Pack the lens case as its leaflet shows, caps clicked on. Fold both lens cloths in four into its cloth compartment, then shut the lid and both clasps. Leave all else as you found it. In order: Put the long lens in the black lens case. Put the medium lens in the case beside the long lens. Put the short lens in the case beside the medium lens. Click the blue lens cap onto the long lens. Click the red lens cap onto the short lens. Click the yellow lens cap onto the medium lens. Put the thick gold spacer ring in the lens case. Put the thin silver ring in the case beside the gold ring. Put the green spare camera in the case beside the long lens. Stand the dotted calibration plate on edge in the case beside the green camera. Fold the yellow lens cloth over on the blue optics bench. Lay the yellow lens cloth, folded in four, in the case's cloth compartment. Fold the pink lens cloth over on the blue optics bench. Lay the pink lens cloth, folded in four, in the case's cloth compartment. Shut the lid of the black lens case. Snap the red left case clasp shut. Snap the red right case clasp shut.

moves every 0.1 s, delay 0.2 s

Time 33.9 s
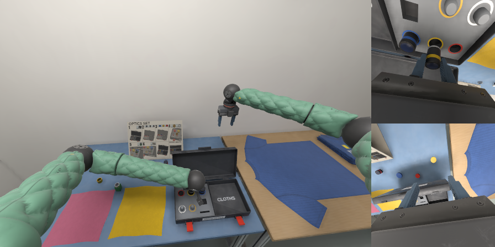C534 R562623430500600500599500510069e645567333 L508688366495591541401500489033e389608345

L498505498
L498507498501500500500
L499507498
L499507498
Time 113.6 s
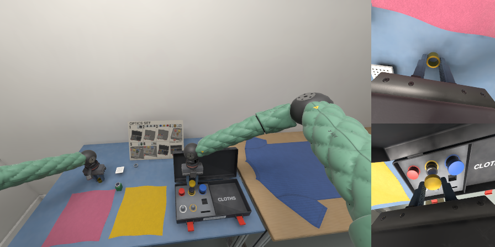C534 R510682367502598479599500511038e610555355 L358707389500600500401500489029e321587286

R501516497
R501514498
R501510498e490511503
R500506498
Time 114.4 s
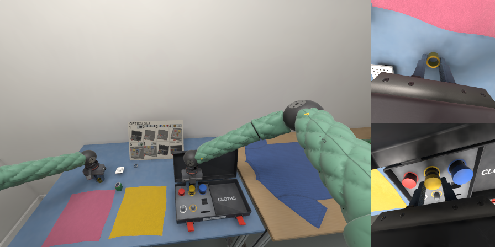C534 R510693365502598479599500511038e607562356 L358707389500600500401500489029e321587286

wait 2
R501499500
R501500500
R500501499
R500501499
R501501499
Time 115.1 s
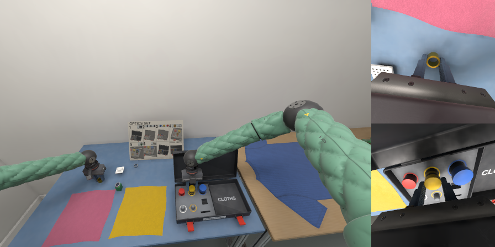C534 R510693366502598479599500511038e607562356 L358707389500600500401500489029e321587286

R501502499
R501503499
R501502499
R501500499
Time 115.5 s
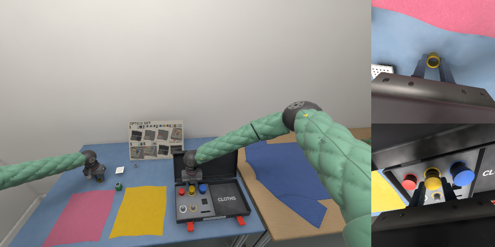C534 R510695366502598479599500511038e607563356 L358707389500600500401500489029e321587286

hold
hold
hold
R501500499
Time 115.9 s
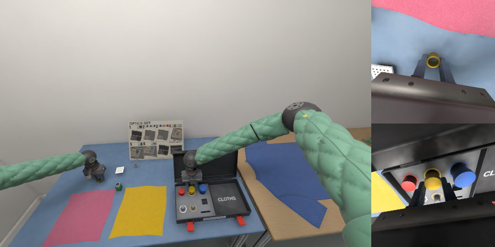C534 R510695366502598479599500511038e607564356 L358707389500600500401500489029e321587286

R501501499
R501502499
R501503499
R501504499
R501505499
R501506499
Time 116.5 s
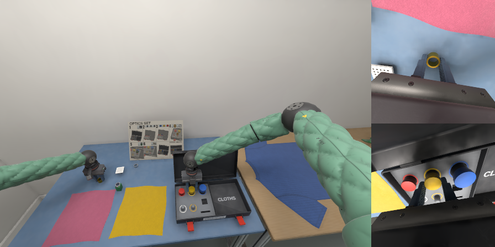C534 R509696366502598479599500511038e607564356 L358707389500600500401500489029e321587286

hold
R502507499
R502508499
hold
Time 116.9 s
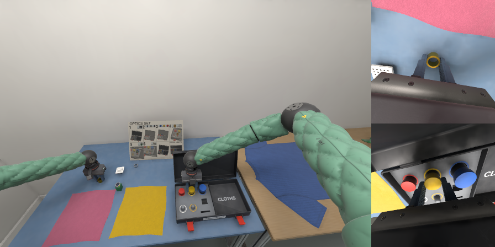C534 R509696366502598479599500511038e606565357 L358707390500600500401500489029e321587287

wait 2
R501503499
R501501499
R501498499
R502496498
R501494498
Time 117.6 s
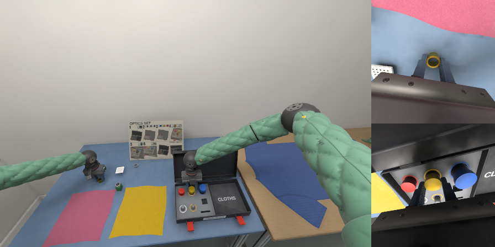C534 R509696366502598479599500511038e607565356 L358707390500600500401500489029e321587286

R501493498
hold
R501497499
hold
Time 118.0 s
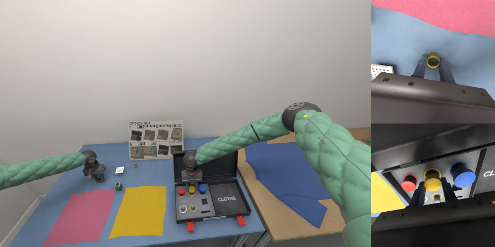C534 R510695366502598479599500511038e607564356 L358707389500600500401500489029e321587285

hold
R501501499
R501503499
R501504499
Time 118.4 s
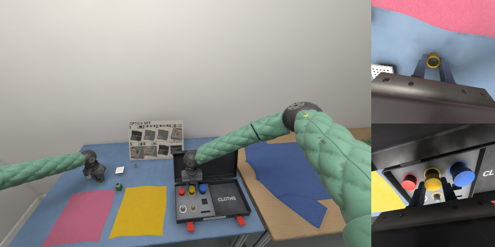C534 R510695366502598479599500511038e607564356 L358707389500600500401500489029e321587286

R501503499
hold
hold
R501500499500500500510
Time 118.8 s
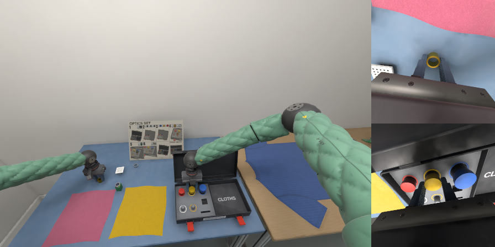C534 R510696366502598479599500511038e607565356 L358707389500600500401500489029e321587286

R501500499500500500509
hold
hold
hold
hold
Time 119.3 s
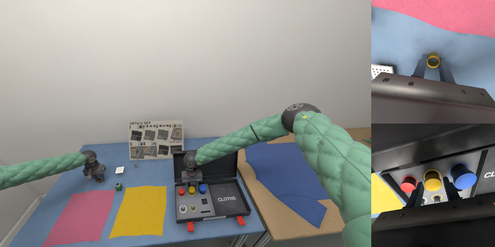C534 R510697366502598479599500511047e607565356 L358707389500600500401500489029e321587286

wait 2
R501494498 L501488499
R501488498e495495502 L502477499
R500481498 L503463498
R501477497500500500503 L506455497
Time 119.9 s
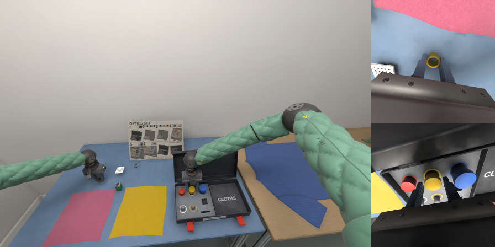C534 R510696365502598479599500511047e607565356 L358705389500600500401500489029e321587285

R505476496 L514455493
R508477495501500500500 L525462488
R513481494503500501500 L536476484
R517485491504500501500 L542489481500500500500e503501507
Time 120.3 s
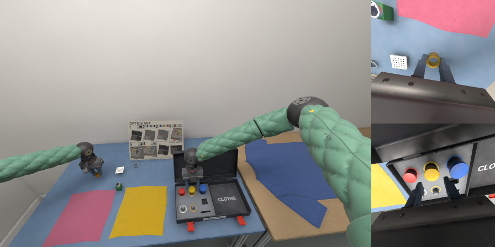C534 R511687365502598479599500511050e609559355 L362688387500600500401500489029e317581281

R520487491504500500500e522499491 L547496479e505504511
R521489490503500500504e527508488 L547497479e506506512
R521490490503500500500e525508488 L546497480e507508513
R521489490504500501505e521499489 L546497479e508509514
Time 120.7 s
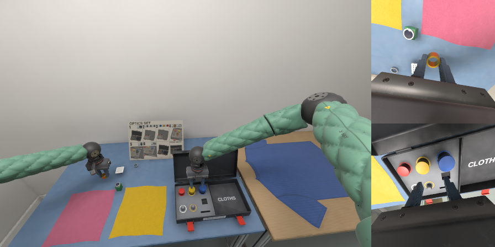C534 R517681362502599485599500511050e617554352 L379684380500600500401500489029e317579280

R520489491504500500500 L546497479e508509515
R521490490504500500500 L546498478
R520490490504500500500 L546497480
R521489490504500501504e524503485 L545497480
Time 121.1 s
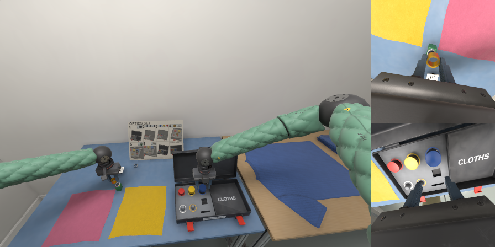C534 R525677358501599490599500511055e627553347 L397683372500600500401500489029e318581283

R521490490504500501500 L547497480
R522491490504500500500 L547497479
R521491490504500500500e522505484 L546497479
R521491490503500500500e528515479 L545497479e517513524
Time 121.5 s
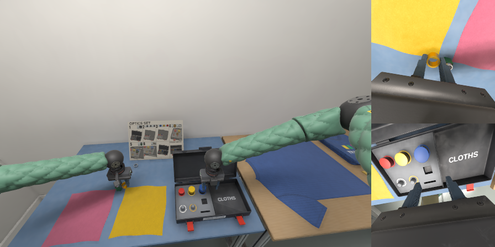C534 R533673355500600496599500511059e638552340 L416683364500600500401500489029e321585289

R522492490502500500500e527513479 L546497480e519512527
R522493490502500500504e520502483 L546497482
R523495490 L547499484
R522495489500500500505 L549499487
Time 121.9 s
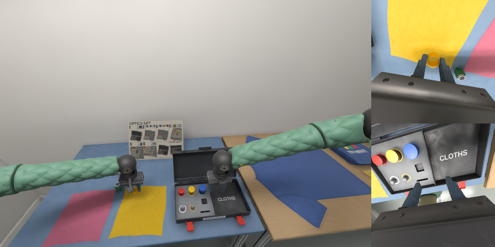C534 R541670352500600500599500511059e649554332 L434682357500600500401500489029e326590298

R522495490 L549499490
R522497490e520507480 L549500491
R523497489 L550500491
R524497489 L549500492e537516533
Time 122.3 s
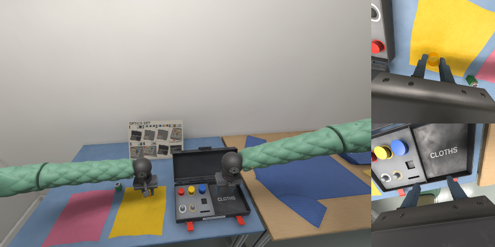C534 R550668348500600500599500511064e657553324 L453682352500600500401500489029e336597308

R523496489500500500503 L549499492
R521497490500500500504e518507478 L548499493
R521497490 L548500492
R522497489 L548500492
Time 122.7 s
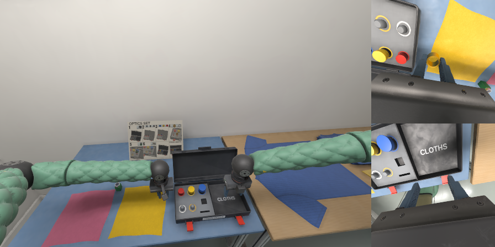C534 R559668344500600500599500511068e666554314 L473683349500600500401500489029e350605321

R522496489e518507474 L548499492e545516525
R521497490e518513471 L548500492e545514524
R522497490 L547505493e546515521
R520496490500500500503 L542510494
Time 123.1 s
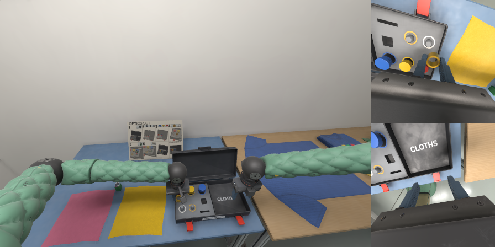C534 R568667340500600500599500511068e674557303 L493683346500600500401500489029e366612331

R514497492 L530512497
R508498494 L517511498
R503498497 L506507499
hold
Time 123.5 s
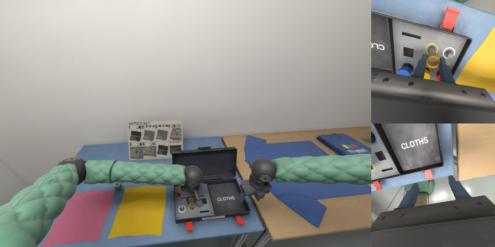C534 R575666337499600500599501511071e679559291 L508687345500600500401500489029e382618338

R499498499
hold
hold
hold
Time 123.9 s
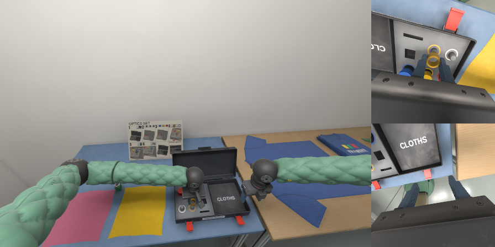C534 R576666337500600500599500511071e681559290 L509689345500600500401500489029e384620338

hold
hold
hold
hold
R498499499 L498499499
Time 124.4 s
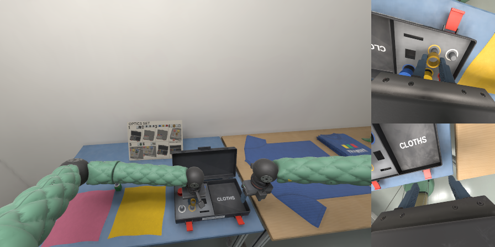C534 R576666337500600500599500511071e681559290 L509689345500600500401500489029e384620338

R497499499 L497499499
hold
hold
R499498499
hold
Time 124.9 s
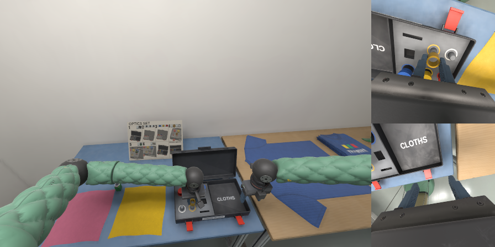C534 R575666337500600500599500511071e681559290 L509689345500600500401500489029e383620338

L499499498
L499501498
L499504499
L499506499
L499508499
L499508499
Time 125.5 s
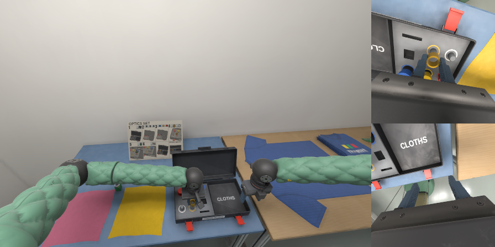C534 R575666337500600500599500511071e680559290 L509690345500600500401500489029e383620338

L499508499
L499508499
L499507498
L499505498
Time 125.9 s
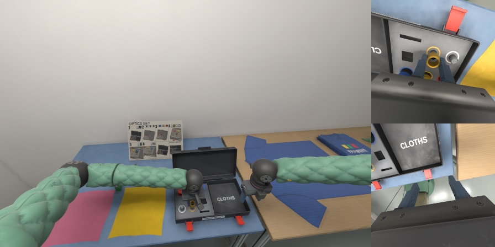C534 R575666337500600500599500511071e680559290 L509694345500600500401500489029e384622337

L499502499
L499501499
hold
hold
